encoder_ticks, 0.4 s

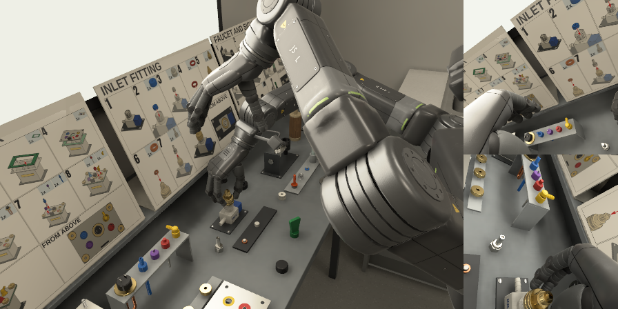R joints 114 35 -101 94 -87 53 -160, 555 -71 75, 0 0 -100, 75 66 0, 23, tips 15 28 124, 24 65 126, 6 68 126, -10 40 64, -21 39 58. L joints 138 21 -85 76 93 -98 56, 500 67 350, 0 0 -100, -100 0 0, 96, tips 15 12 123, 21 -106 124, 4 -106 125, -13 -107 122, -28 -104 102. Torso joints 226. Base. Camera 340 647 638, 23 -83 -51, -97 -23 -6
3348,2448,896,3121,1057,2655,228,23,15,28,124,24,65,126,6,68,126,-10,40,64,-21,39,58,3619,2282,1080,2917,3108,936,2689,96,15,12,123,21,-106,124,4,-106,125,-13,-107,122,-28,-104,102,226,0,0,2048

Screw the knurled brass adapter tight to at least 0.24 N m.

3423,2364,819,3182,851,2818,847,8,16,42,120,22,58,123,6,59,122,-10,40,60,-20,41,55,3620,2282,1080,2918,3108,936,2689,96,15,12,123,21,-106,124,4,-106,125,-13,-107,122,-28,-104,102,226,0,0,2048
